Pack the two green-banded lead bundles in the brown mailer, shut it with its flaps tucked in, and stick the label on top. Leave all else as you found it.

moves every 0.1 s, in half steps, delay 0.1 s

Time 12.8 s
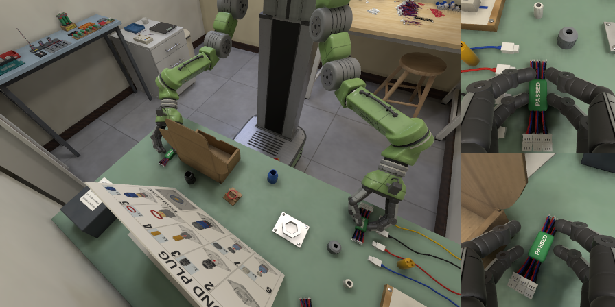C553 R431650369496559419400500505040t518472647i518528647m482528647r482473647e476611483 L579650298462567436415501552015t518518645i518486643m482480645r482520645e584611413

Lt500504501
Lm500496501
Lr500504501
Rt500503500i500497500m500497500r500503500 Lt500497500i500502500m500502500r500499501
Rt500505500i500494500m500495500r500506500 Lt500495500i500504500m500505500r500496500
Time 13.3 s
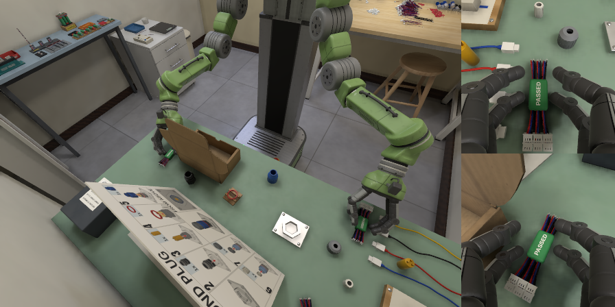C553 R431650369496559419400500505040t518472647i518528647m482528647r482473647e476611483 L579651298462567436415501552032t518524647i518476646m482475647r482524647e584611413

Rt500505500 Lt500495500i500505500r500495500
Rt500505500i500494500m500495500r500506500 Lt500495500i500504500m500505500r500494500
Rt500505500i500494500m500495500r500506500 Lt500495500i500504500m500505500
Rt500505500i500494500m500495500r500506500 Lt500495500i500504500m500505500r500495500
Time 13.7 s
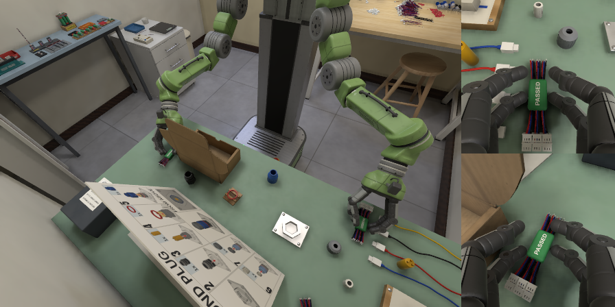C553 R431650369496559419400500505027t518479647i518521647m482523647r482478647e476611483 L579650298462567436415500552021t518518647i518481646m482480647r482520647e584611413

Rt500505500i500494500m500498500r500503500 Lt500495500i500504500m500501500r500499500
Rt500505500i500494499m500499499r500501499 Lt500495500i500504500
Rt500505500i500494500 Lt500495500i500504500
Rt500505500i500495500 Lt500495500i500505500
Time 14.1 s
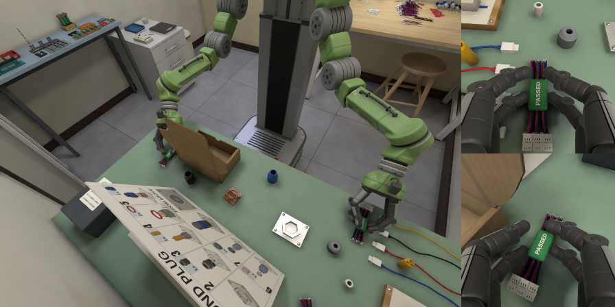C553 R431650369496559419400500505013t518485647i518514647m482522647r482479647e476611483 L579650298462567436415500552010t518512647i518485646m482481647r482520647e584611413

Rt500505500i500495500 Lt500495500i500505500
Rt500505500i500495500m500499500 Lt500495500i500505500
Rt500505500i500495500m500500501 Li500505500
Rt500505500i500495500m500500501 Li500505500
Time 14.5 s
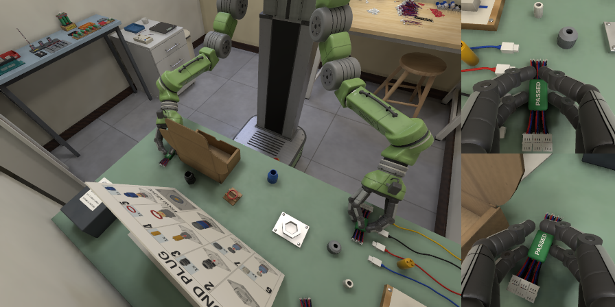C553 R431651369496559419400500505001t518491647i518508647m482522647r482479647e476611483 L579650298462567436415500552000t518506647i518491647m482481647r482520647e584611413

Rt500501499i500498499m500498499r500502499 Li500502499m500503499r500497499
Rt500503498i500494497m500493498r500508498 Lt500495498i500506497m500508498r500492498
Rt500502498i500495497m500494498r500506498 Lt500496498i500504497m500507498r500493498
Rt500502499i500496498m500495499r500505499 Lt500496498m500506498
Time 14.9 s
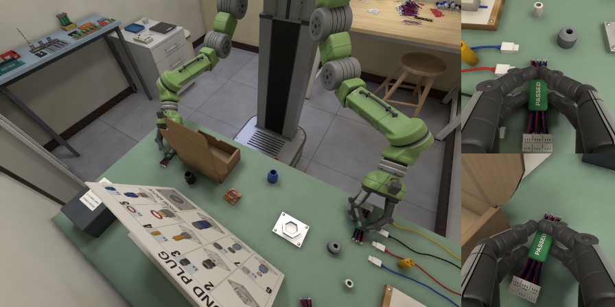C553 R431651369496559419400500505000t518493646i518506646m482521646r482481646e476611483 L579650298462567436415500552000t518505647i518492646m482482647r482519647e584611413

Li500504498r500494498
hold
hold
hold
hold
hold
Lt500498498
hold
hold
hold
Lt500497499
hold
hold
Li500503499
hold
hold
hold
hold
hold
Lt500498499
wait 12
Lt500497499
hold
R501498502 L501498502
R501482504 L501484502
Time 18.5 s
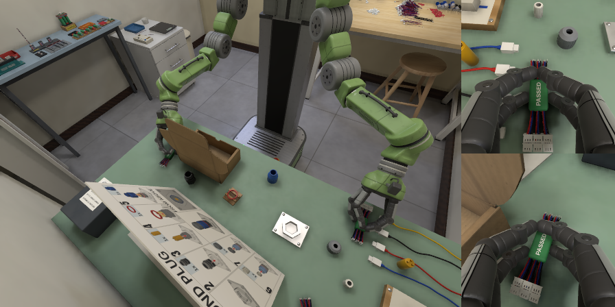C553 R431651369496559419400500505000t518493646i518506646m482522647r482481646e476611483 L579651298462567436415500552000t518505646i518492646m482482647r482520647e584611413

R501462512 L499460503
R500438532 L496430505498502501500
R499428552500498500500 L487416514500506500500
R491430557501488502500 L461430532500518500500
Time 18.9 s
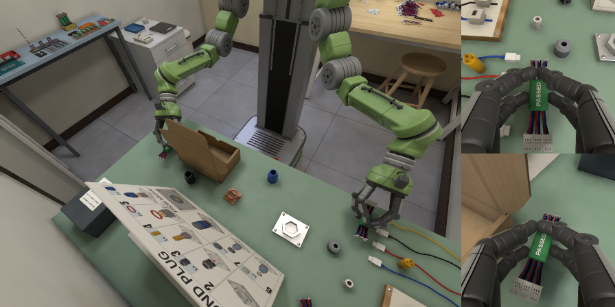C553 R431640375496559419400500504000t518493646i518506646m482521647r482481646e478610488 L578638299461567437415500553000t518505646i518492646m482482647r482520647e584609413

R482440551503476501500 L435460550500530500500
R472452541504468499500 L422482559500536500500
R469462533506462501500 L416492561500538500500t500498499
R476466529506460501500 L414496562500538500500
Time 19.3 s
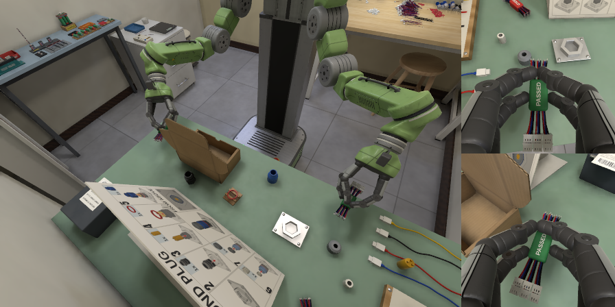C553 R427629384513561422402499483000t518493646i518506646m482521647r482481646e472606487 L562633311447567448431501572000t518505646i518492646m482482647r482520647e581609417

R487466526506462501500 L417494562501538502500
R502468523506462501500 L416494565501540502500
R514472517504462502500 L415496564501540502500
R525476512504464502500 L414496559501540502500
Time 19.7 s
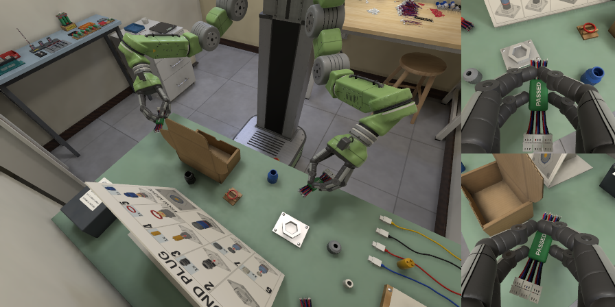C553 R427623389533564431410499456000t518493646i518506646m482521647r482481646e463600482 L543632324435567465453501588000t518505646i518492646m482482647r482520647e577610421

R535480508506466501500 L412496556501540502500e482502498
R531484503506474501500 L410496553500538500500e479502495
R521488502503482501500 L409496551500538500500e475498488
R511494505 L406496550501540502500
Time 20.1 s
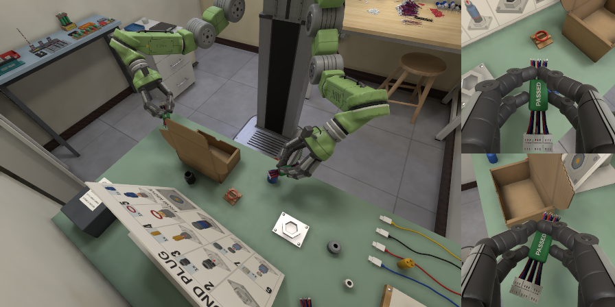C553 R434620390545567441421500439000t518493646i518506646m482521647r482481646e461595478 L524631336428567484479501598000t518505646i518492646m482482647r482520647e573610420

L406496550501540502500
L406496548500538500500
L406496548500538500500
L406496548501538502500
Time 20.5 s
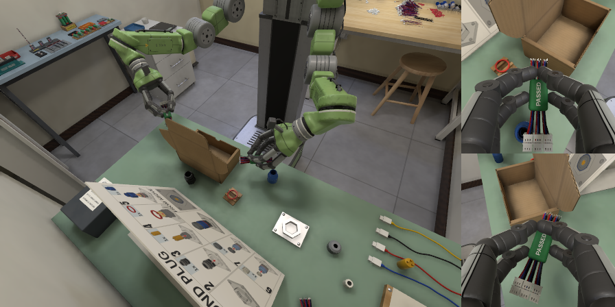C553 R434620390546567441421500438000t518493646i518506646m482521647r482481646e461595478 L503631347426567506508501600000t518505646i518492646m482482647r482520647e566608416

L408496547501538502500
L406496548500536500500
L409496548500536500500
R501498502 L413494546500536500500
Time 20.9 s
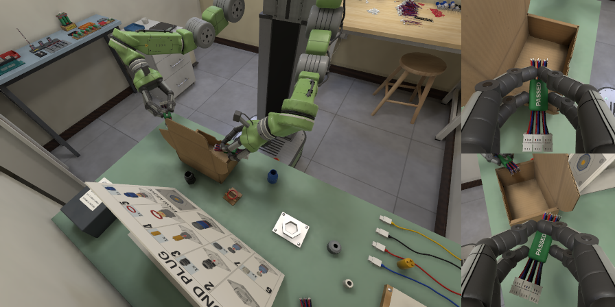C553 R434620390546567441421500438000t518493646i518506646m482521647r482481646e461595478 L482630358431567526536500593000t518505646i518492646m482482647r482520647e556603411

L419494541500532500500
L438496533500524500500
L460498523500516500500t500497499
L482498513499508503500
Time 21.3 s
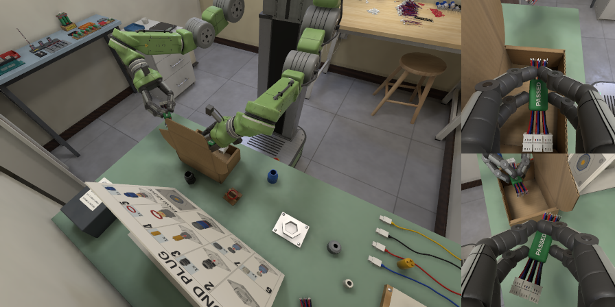C553 R434620390546567441421500438000t518493646i518506646m482521647r482481646e461595478 L468630365438568539553499585000t518505646i518492646m482482647r482520647e547598406

hold
L503498501500500500500
hold
hold
